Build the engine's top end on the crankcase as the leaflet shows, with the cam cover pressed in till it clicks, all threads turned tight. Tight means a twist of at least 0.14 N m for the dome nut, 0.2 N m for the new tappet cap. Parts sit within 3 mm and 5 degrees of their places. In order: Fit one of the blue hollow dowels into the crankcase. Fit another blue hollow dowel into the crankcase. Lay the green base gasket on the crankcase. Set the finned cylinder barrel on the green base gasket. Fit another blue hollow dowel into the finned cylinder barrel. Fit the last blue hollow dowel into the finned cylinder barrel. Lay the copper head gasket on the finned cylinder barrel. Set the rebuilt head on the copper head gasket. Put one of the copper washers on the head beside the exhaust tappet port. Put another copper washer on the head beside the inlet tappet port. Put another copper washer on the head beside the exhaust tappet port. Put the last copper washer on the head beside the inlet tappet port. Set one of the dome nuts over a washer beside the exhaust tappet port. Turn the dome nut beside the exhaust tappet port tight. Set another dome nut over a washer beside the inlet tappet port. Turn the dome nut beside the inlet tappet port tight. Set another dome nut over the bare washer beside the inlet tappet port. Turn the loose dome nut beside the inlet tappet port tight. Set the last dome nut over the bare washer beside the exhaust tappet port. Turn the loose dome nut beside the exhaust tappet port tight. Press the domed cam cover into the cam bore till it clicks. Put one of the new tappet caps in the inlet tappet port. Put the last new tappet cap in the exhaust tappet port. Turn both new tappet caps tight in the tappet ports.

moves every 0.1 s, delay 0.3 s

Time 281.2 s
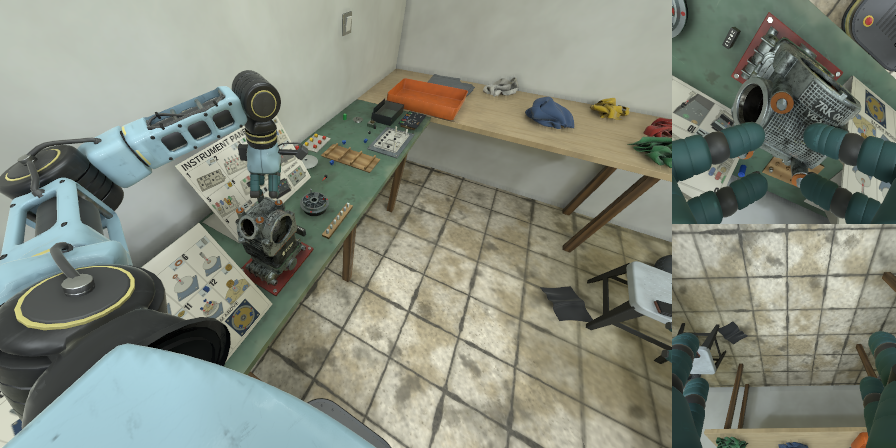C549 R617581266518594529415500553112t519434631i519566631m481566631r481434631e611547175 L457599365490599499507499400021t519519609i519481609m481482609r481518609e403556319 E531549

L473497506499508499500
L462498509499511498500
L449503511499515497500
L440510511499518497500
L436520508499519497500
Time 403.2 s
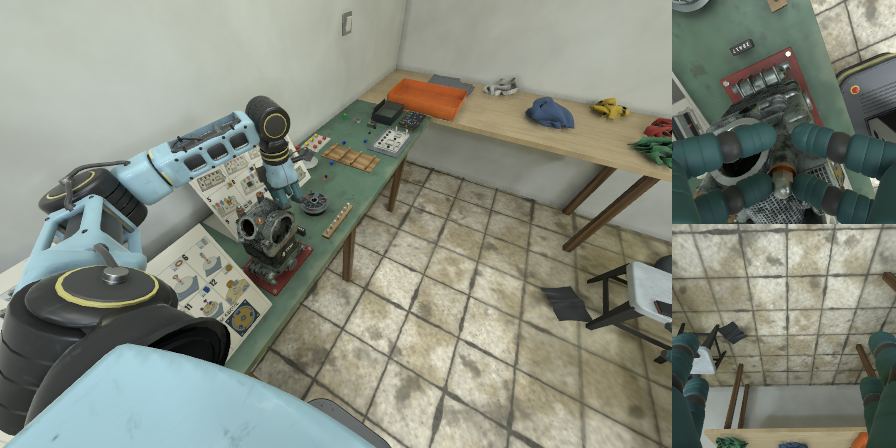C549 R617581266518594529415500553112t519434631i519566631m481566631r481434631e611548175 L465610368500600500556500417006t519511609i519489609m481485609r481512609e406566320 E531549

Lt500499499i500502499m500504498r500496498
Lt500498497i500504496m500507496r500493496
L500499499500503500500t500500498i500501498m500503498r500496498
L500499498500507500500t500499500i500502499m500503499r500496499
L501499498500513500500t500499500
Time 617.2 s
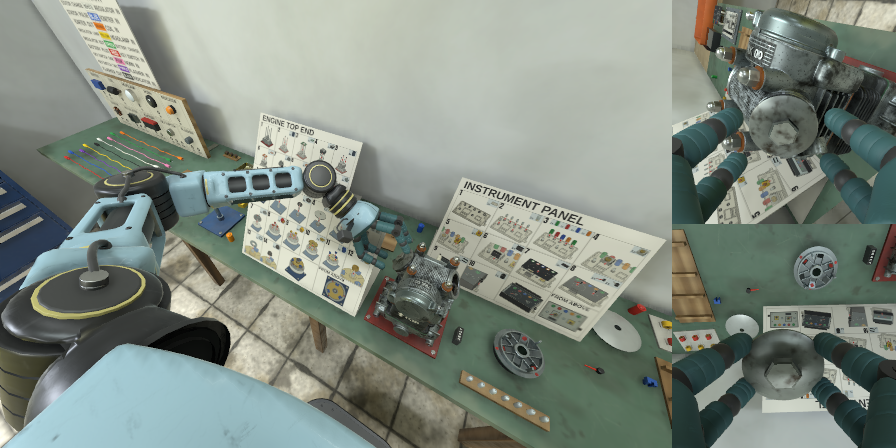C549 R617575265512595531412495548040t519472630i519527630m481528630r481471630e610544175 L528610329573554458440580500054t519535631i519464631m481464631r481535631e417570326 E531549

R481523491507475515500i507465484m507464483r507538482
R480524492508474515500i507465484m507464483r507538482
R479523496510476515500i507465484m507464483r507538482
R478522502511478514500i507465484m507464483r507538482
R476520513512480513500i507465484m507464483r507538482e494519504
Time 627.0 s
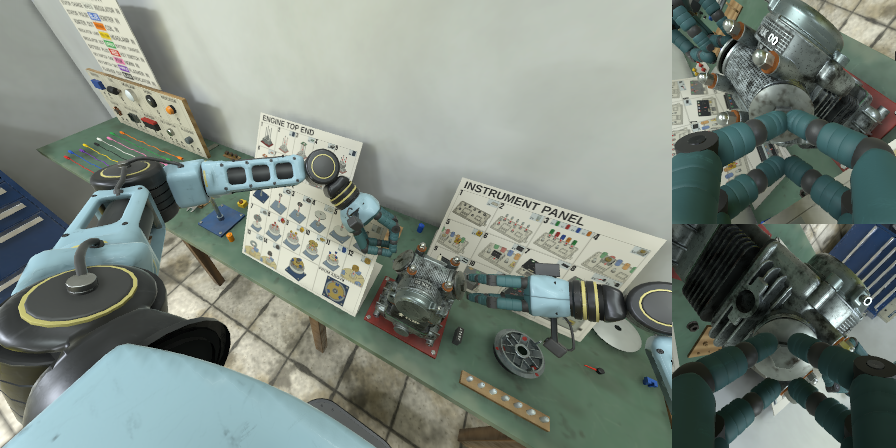C549 R565610308428555542431439461000t519491629i519507628m481508628r481493628e597600211 L526608332565566462425563479000t519509629i519494627m481493628r481508628e418566327 E531549

R496501500546466474500 L502499502503496513500
R495502501539471477500i500501500 L502498502503496511500
R495503502521484488500 L502499501502497509500
R494504502500500500500 L502499500502497506500
R495503501478517513500 L503501498
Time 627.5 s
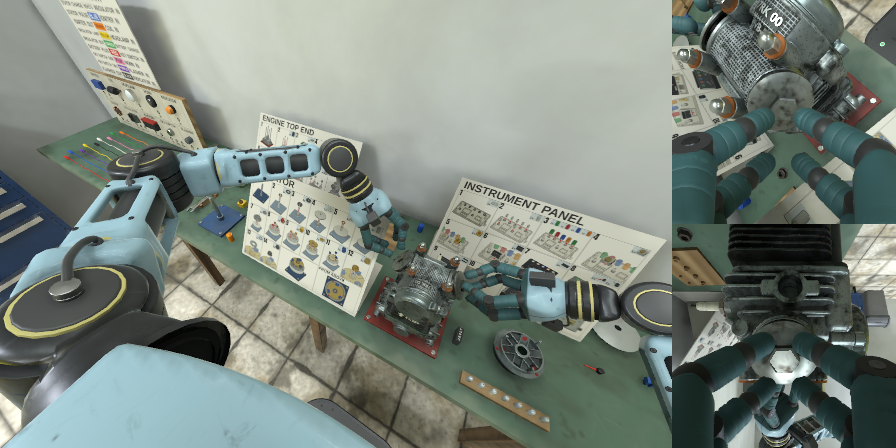C549 R563611308427554542455508411011t519486630i519514631m481513631r481486631e596601211 L527608334553579469415547475012t519514631i519486631m481486631r481513631e424563330 E531549

R496502500462528521500 L504502496
R497502501453535526500 L506505495500500501500
R497501501450537528500 L508506493
R497502501449538529500 L504504489e505499502
R497502501449538530500 L497501484
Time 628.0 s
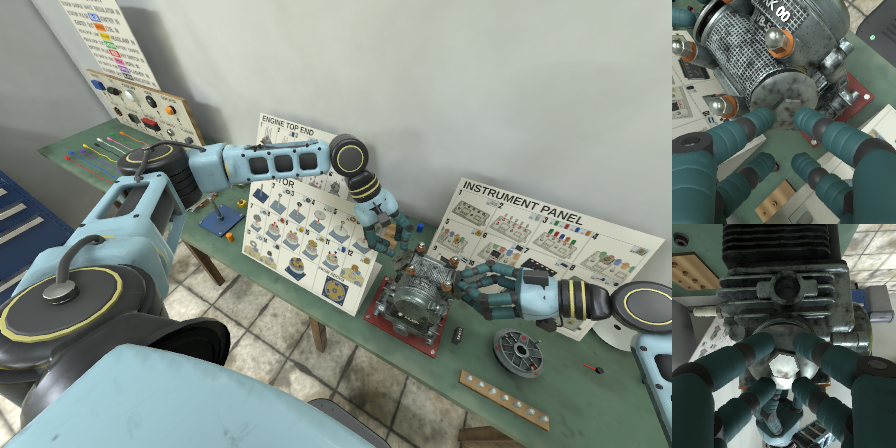C549 R562612309427554543444489418011t519486630i519514631m481514631r481486631e595601212 L529608334548584473413541473012t519514631i519486631m481486631r481513631e427562332 E531549

R497501501449538529500 L490503481
R497501501449538529500 L487506483
R497501501448538529500r500498501 L486511488i500497501
R497502501448538530500 L486515493i500497501
R497502502449537530500 L487518499i500497501
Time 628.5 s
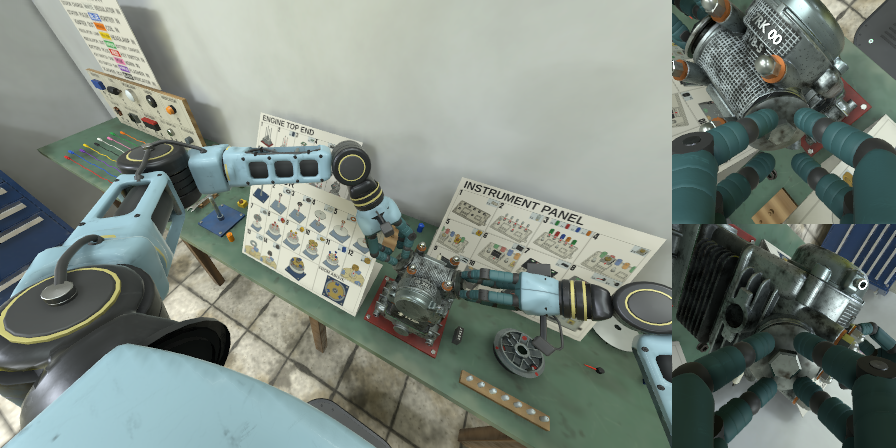C549 R562611309428554543438422493012t519486630i519514631m481514631r481487631e596601212 L529609328547584473413541473010t519514631i519488630m481486631r481513631e427562332 E531549

R497502502449537529500 L489517504
R497502502449537529500r500498501 L489510508i500496502
R497502501448538529500 L490500510500500500500
R497503501449538529500m500500501 L497487510i500499501
R497502500449538529500r500497501 L507480509i500501500
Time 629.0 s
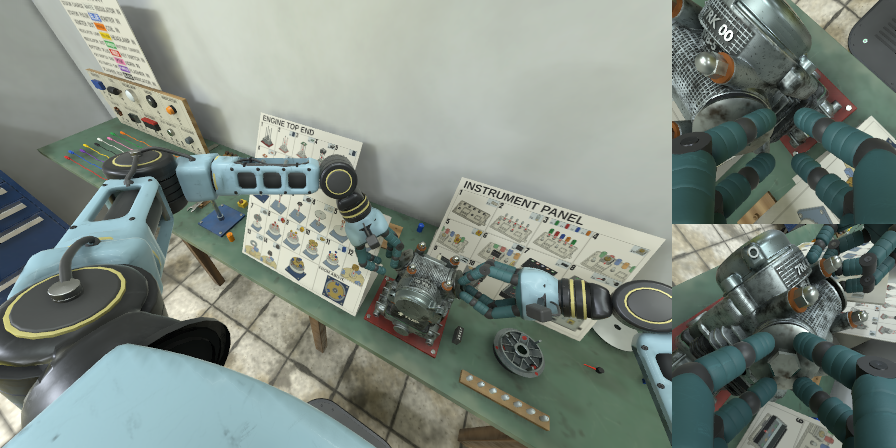C549 R562611310428554543503441580012t519486630i519514631m481514631r481487631e596601213 L523616328547584472413541474012t519514631i519486631m481486631r481513631e422563330 E531549

R497502500449538530500 L517480510i500502499
R497502500449538530500 L522485512
R497502500449538530500 L521493507
R496501500449538529500e502497500 L515500499
R496501500449538529500t499500501r500497502e503496501 L505502490
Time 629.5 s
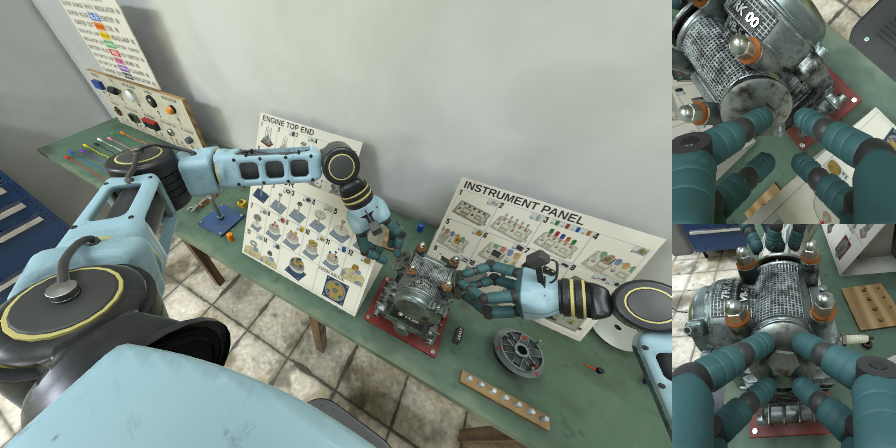C549 R562611310428554543558515580011t519486630i519514631m481514631r481486631e596600212 L526610332547584472413540473013t519514631i519485632m481486631r481513631e423562331 E531549

R496501501449538529500 L496501484
R496501501449538529500i500501501 L489503481
R496501501449538529500r500497501 L486507483i500498501
R496501501449538529500 L485512488
R496502501450537528500i500500499 L485516493i500497502e487500495
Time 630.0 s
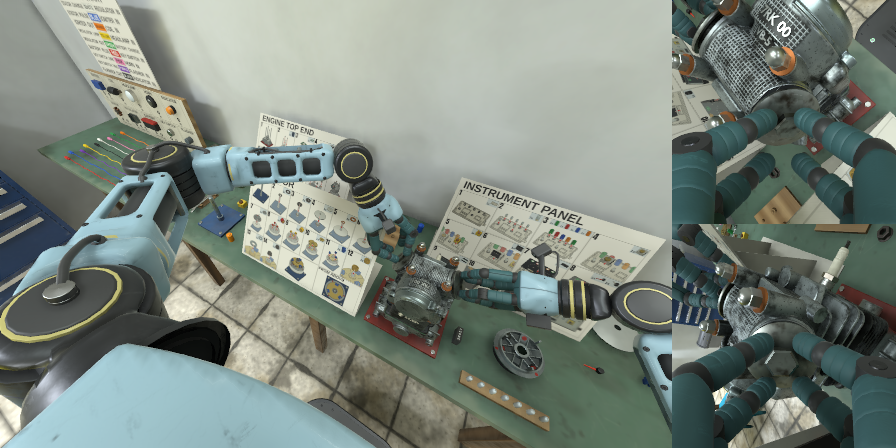C549 R562612309427554542560580502012t518486631i519514631m481514632r481486631e597599212 L530609330547584473413541473010t519514631i519488630m481486631r481513631e428563333 E531549

R496502501458531524500m500500499 L487520497i500499501m500504499
R496502501467524518500t501500500 L489519501m500507499
R497502501480514511500 L489510507m500504499
L489500509i500498501
L497488510
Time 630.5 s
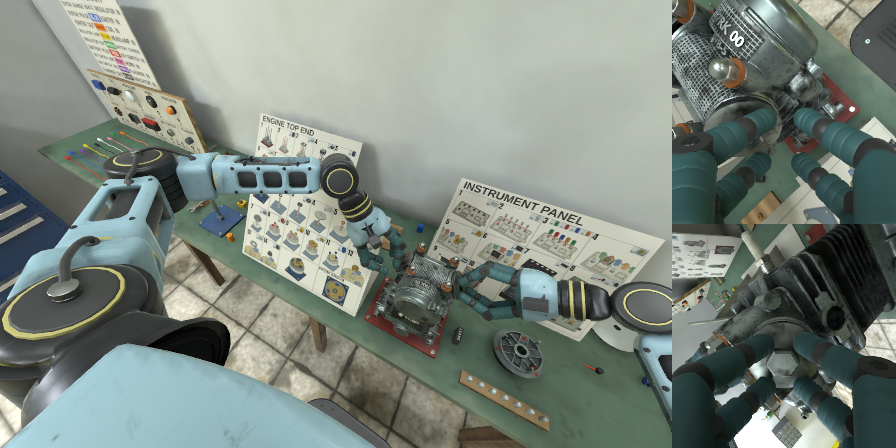C549 R562612309427554543506567426012t518486631i519514631m481515631r481486632e598599211 L524615327548583473413541473011t519514631i519487631m481484631r481514631e423563330 E531549

Rt501500500r500498500 L505481508
L508484505
Lm500499500
Rr500499500
Ri500500501 L499499500
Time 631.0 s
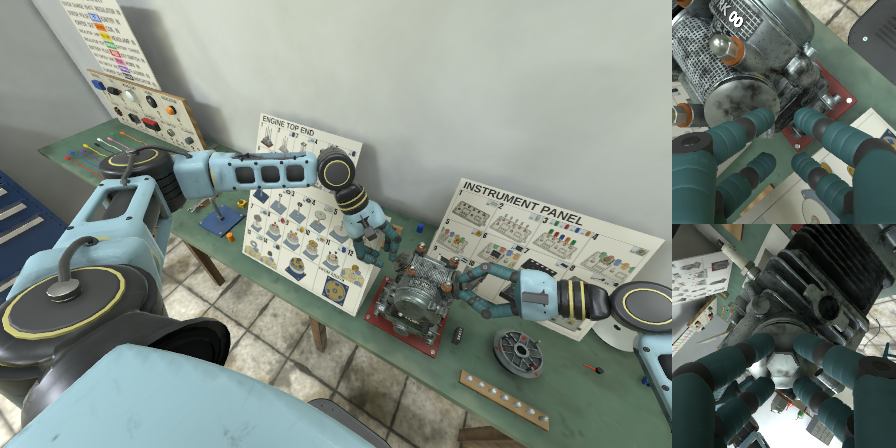C549 R562612310427554543495558418012t519486631i519514630m481514631r481485631e598599212 L523612330547584472413541473012t519514631i519486631m481486631r481513631e422563330 E531549

hold
Rt500499501 L499499500
R499500499501499499500r500500501 L501497497
R501498498505496497500 L504494495
R502497498518487490500r500501500 L511491496
R502497498531477482500 L517490500
R502498498542468475500 L516496507
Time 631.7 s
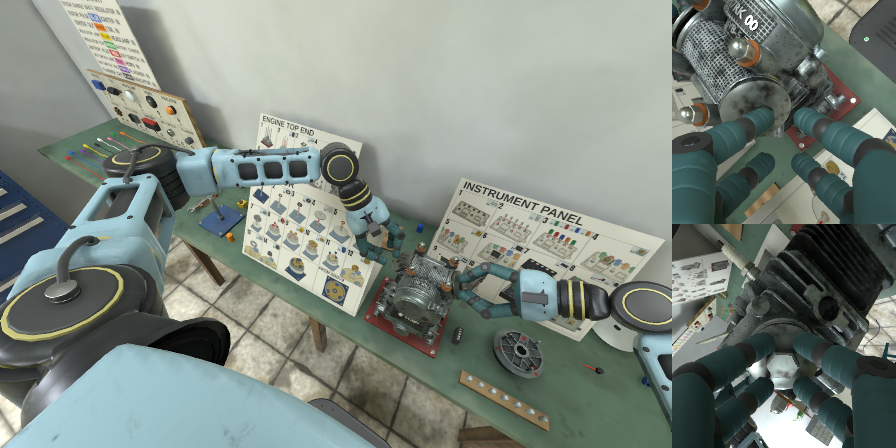C549 R562612309427554543496558419012t519486631i519514631m481514631r481484631e598599211 L525610330547584472413541473012t519514631i519486631m481486631r481514631e423562331 E531549

R501499498548464472500r500501500 L511504513
R500499499551462471500 L505508511
R499499499552461471500 L501508503
R499499499552461470500 L500502492
R499500498552461470500 L499497484
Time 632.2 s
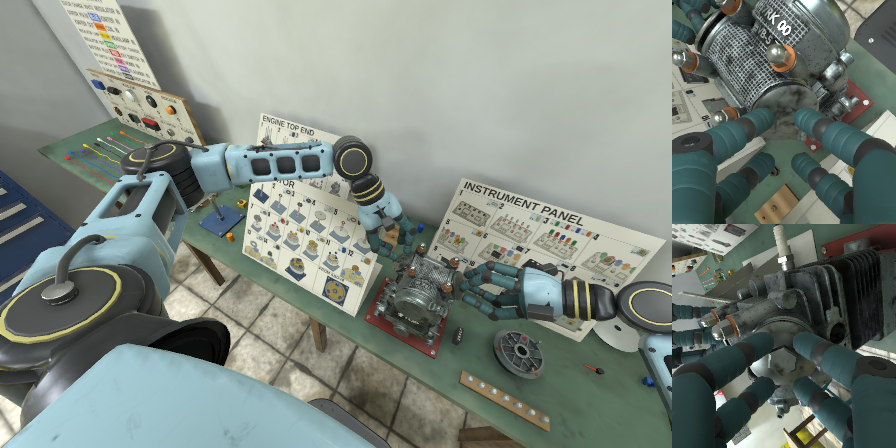C549 R563611309428555542538583459012t519486632i519514631m481514631r481485631e598599211 L530609332547584472412540473012t519514631i519486631m481486631r481513631e429562332 E531549

R500500498553461470500 L494498477i500501500
R500500498552461471500 L488503475
R500499498552461471500 L482513479i500499500e482499494
R500499499552461470500 L480520487
R500500499552461470500 L483522499
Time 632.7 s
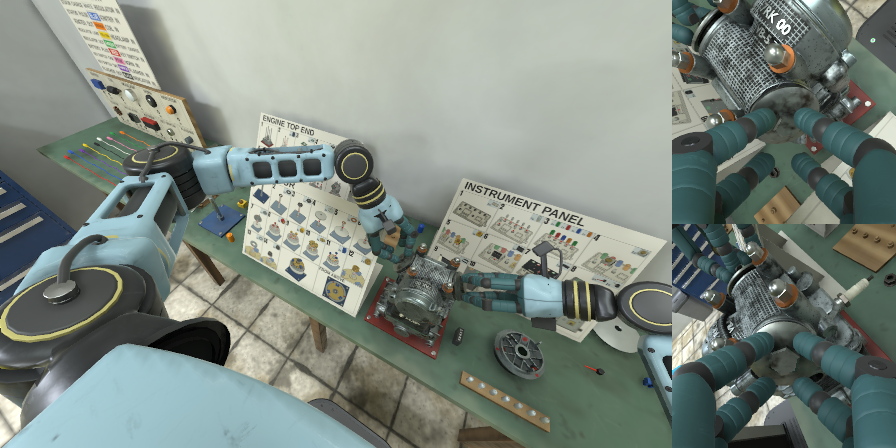C549 R563611308428555542568549554012t519486632i519514631m481514631r481486631e597600211 L530609329548583473413541473011t519514631i519487631m481486631r481513631e428563332 E531549

R500500500552461470500 L489518509i500498501
R500500500552461471500 L495510512
R500500499552461471500 L498501508
R500500499552461470500 L499493499
R500499498552462470500 L499487491
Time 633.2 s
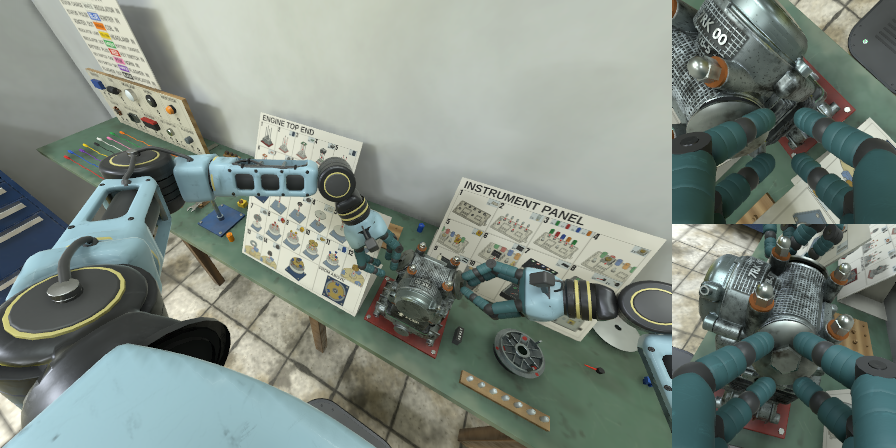C549 R563611309428555542523462589012t519486632i519514631m481514631r481486631e597600212 L523616326548583472413541473012t519514631i519486631m481486631r481514631e421563330 E531549

R500499498552461470500 L504481489i500501500
R499499498552461470500 L510477494
R500500499552461470500 L518478504
R500500500552461470500 L522483514
R500500500552461470500 L518495519
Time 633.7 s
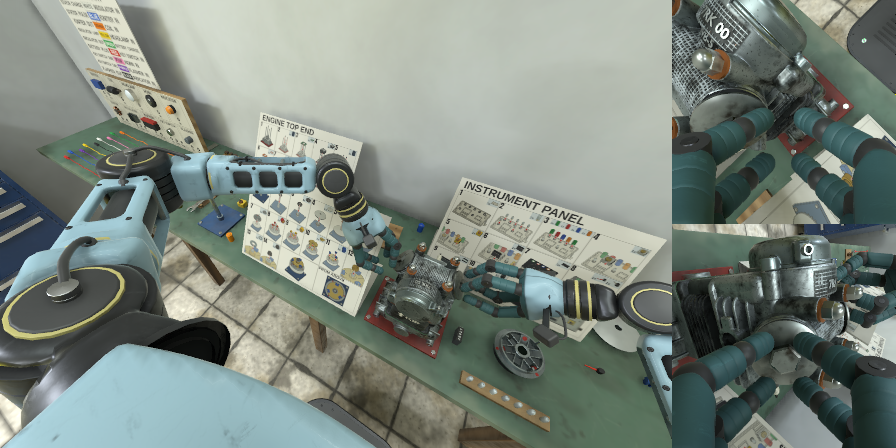C549 R563611309427554542447417517012t519486632i519514631m481514631r481486631e596601212 L523612326547584473413541473012t519514631i519486631m481486631r481514631e422562330 E531549

R499499499552461470500 L512504519
R499499499552462471500 L505508512
R498499499550463472500 L501507503
R497501500540471477500 L500501492
R496502501526481485500 L499497484
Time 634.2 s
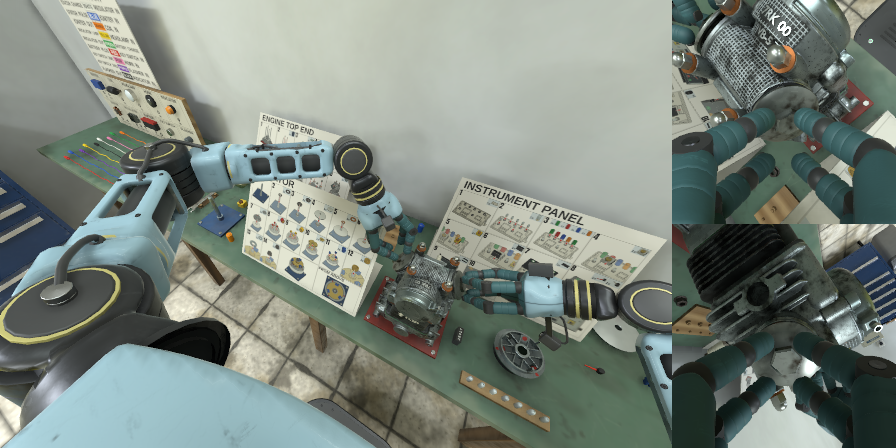C549 R563611309427555542437472428012t519486632i519514631m481514631r481486631e595601212 L530609332547584472412540474012t519514631i519486631m481486631r481514631e429562332 E531549

R495503501501500500500 L494498477
R496502500478516513500 L488503475e487497496
R496502500461529522500 L482513479i500497501
R496502500452535527500 L479521488
R497502500448538530500 L481524498i500496501m500505499
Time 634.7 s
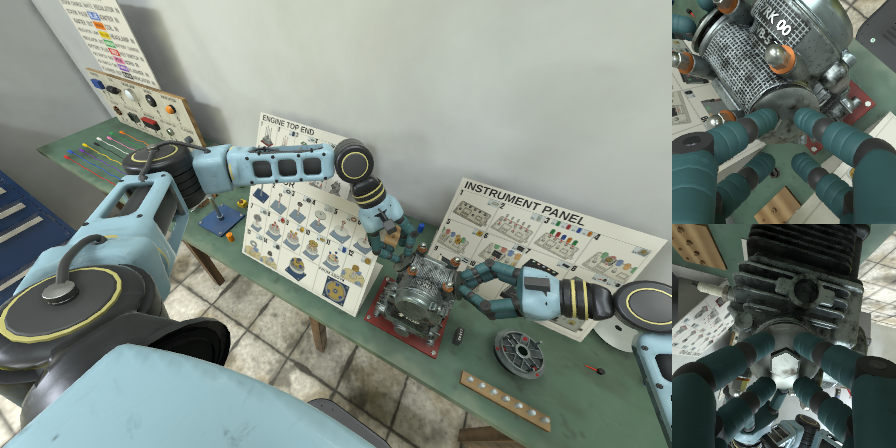C549 R562611309428554542462520410012t519486631i519514631m481514631r481486631e595602212 L530609329548584473413541473010t519514631i519488630m481486631r481514631e428562332 E531549

R497502500447539531500t500500499 L486522505m500512498
R497502500447539531500 L494512510
R497502501447539531500 L497502508m500502500
R497502501446539530500 L498494500
R496502501446539530500t500500501r500499500 L499487492i500500501
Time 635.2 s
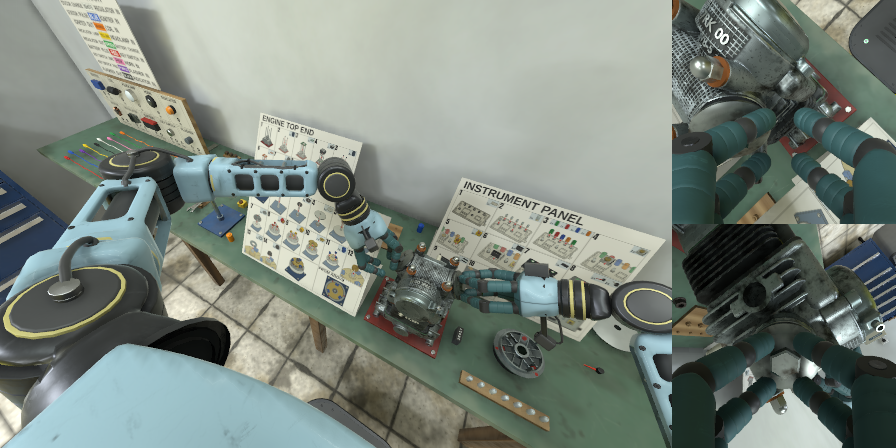C549 R562612310428554543431446451012t519486631i519514631m481514631r481486631e595602213 L523616326548583473413541473011t519514631i519487631m481484631r481514631e421563330 E531549

R496501501447539530500i500499499 L504481491i500501500
R497502501447540530500 L510477496
R497502501447540531500m500500501 L517479506
R497502501447540531500 L520484514
R496501501447539531500 L517494520
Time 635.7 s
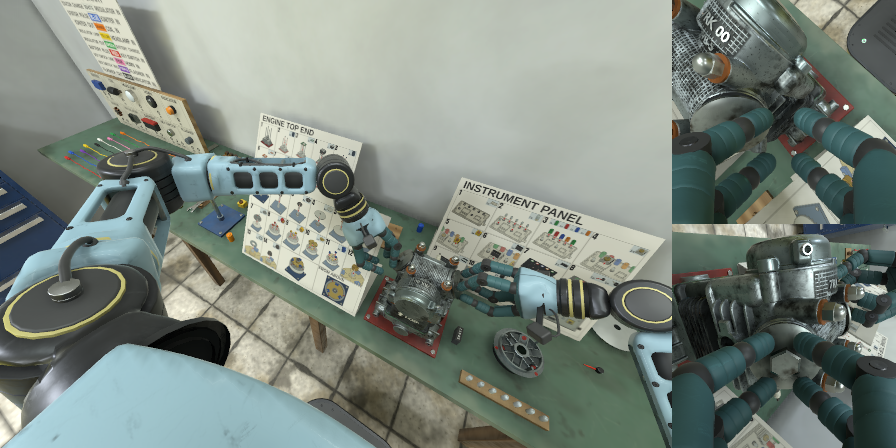C549 R562612310427554542466418546012t519486631i519514631m481514631r481486631e595602213 L523614326547584473413541473013t519514631i519485632m481486631r481514631e421563330 E531549

R496501501447539530500 L511504519
R496501501447539530500i500501500 L504509513
R496502501447540530500t500502499 L500508505
R496502501447540530500i500500501 L498502494
R496502501447540530500i500500501 L497498485e498496500
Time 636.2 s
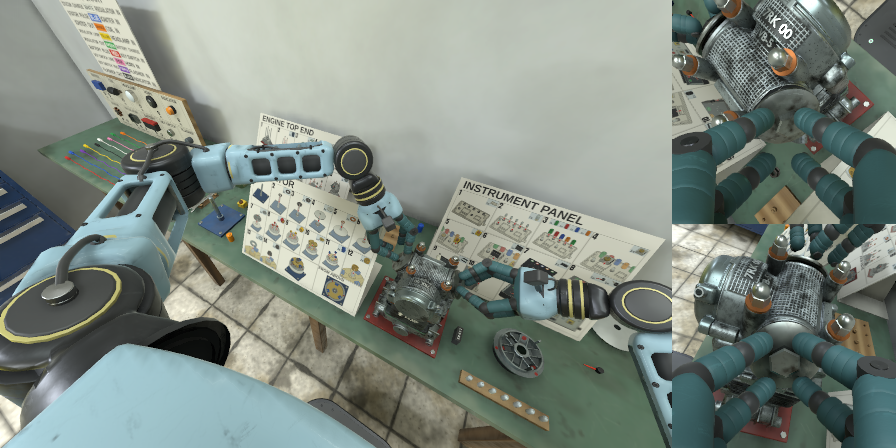C549 R562612310427554542538480590012t519485632i519513630m481514631r481486631e594602213 L530608332547584472412540474012t519514631i519486631m481486631r481514631e429562333 E531549

R497502501447540531500t500503499 L493500478e491496498
R497502501447540531500 L487504475e487497496
R496502501447539531500 L482513480
R496502501447539530500 L479521488i500497502
R496501501447539530500t500502500i500502501 L481524498i500497502
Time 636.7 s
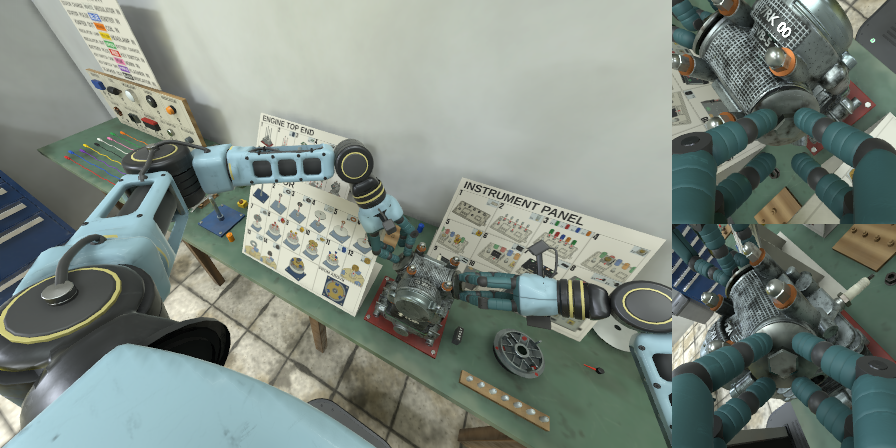C549 R562612310428554543568564535012t518485631i519513631m481513631r481486631e595602212 L530609329548584473413541473010t519514631i519488630m481486631r481514631e428562332 E531549

R496501501448539529500i500503501 L487523505i500499501m500512498
R496502501455533526500m500501500 L494512510m500507498
R497502501465526520500i500503501 L497502509i500498500m500502499
R497502501479515512500 L498493500
Ri500503501 L498487493
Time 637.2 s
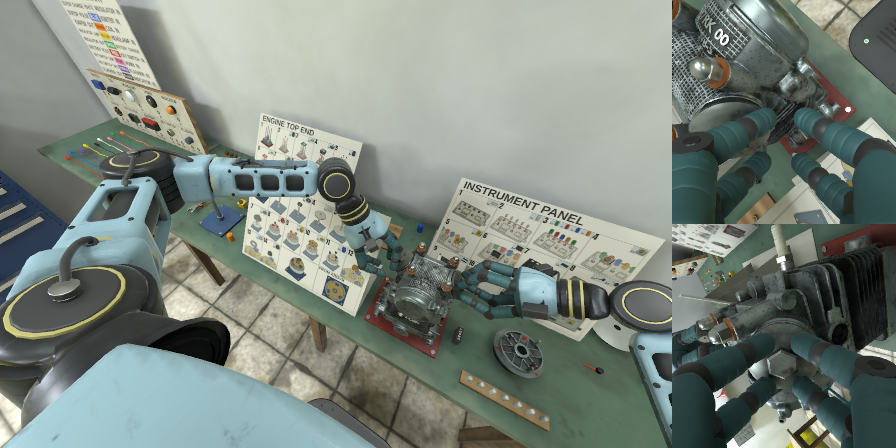C549 R562612310428554543524577441010t518487631i519513631m481514631r481486631e595602213 L523616326548583473413541473011t519514631i519487631m481484632r481514631e421563330 E531549

Rt501500500 L503481493
Ri500503501 L507479498
L507484501i500501500
Ri500504501
Rt500499500m500499500
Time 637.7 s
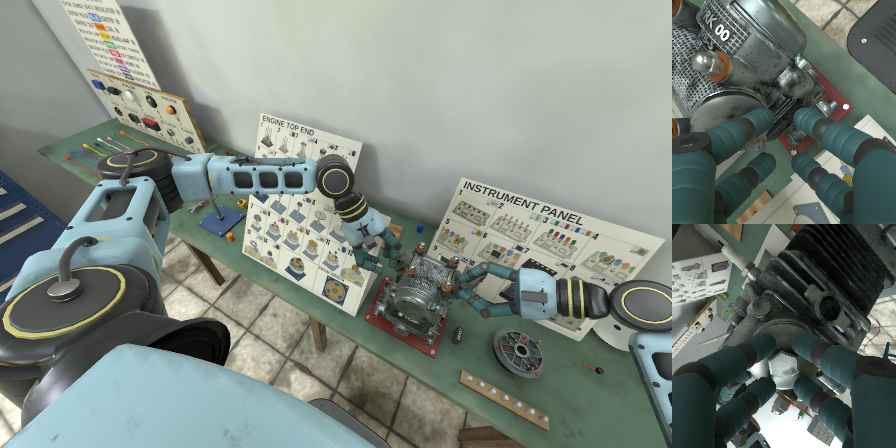C549 R562612310427554543494557418010t518487631i519513631m481515631r481486631e595601213 L523613327547584473413541473013t519514631i519485631m481486631r481514631e422562330 E531549

R496502500499501500500t500499501
Rr500500501
Rt500498501
hold
Ri500499500m500499500
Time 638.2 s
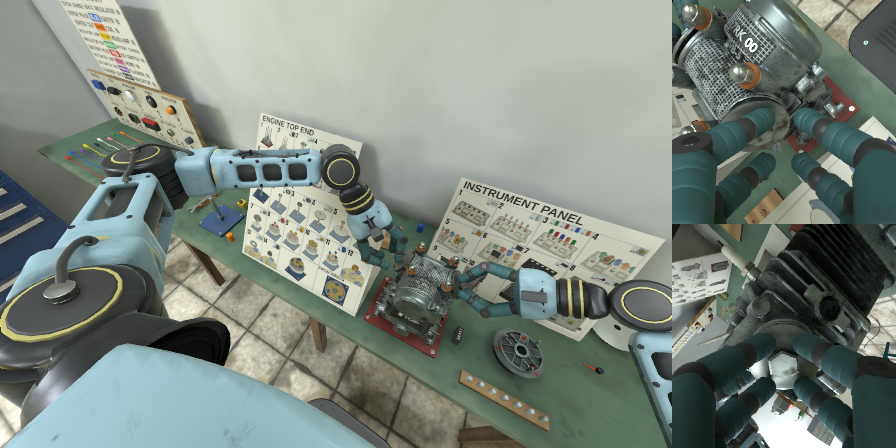C549 R562612310427554543494557418011t519487631i519514631m481515631r481486631e595601213 L525610327547584472413541473012t519514631i519486631m481486631r481514631e423562331 E531549

hold
Ri500498499 L498500501
Ri500497499
Rr500501500
Rt500498500i500499500 L498500500
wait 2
L504496505
Rt500501500 L509493511
L512495516
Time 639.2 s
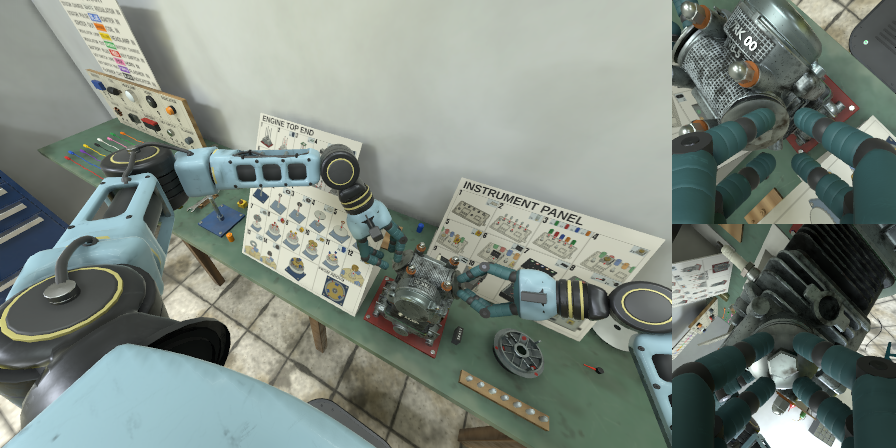C549 R562612310428554543494557418012t519485631i519514631m481514631r481486631e595602212 L524610327547584472413541473012t519514631i519486631m481486631r481514631e422562331 E531549

L511501516
L509505509
L508506502
L505504498
L501502498
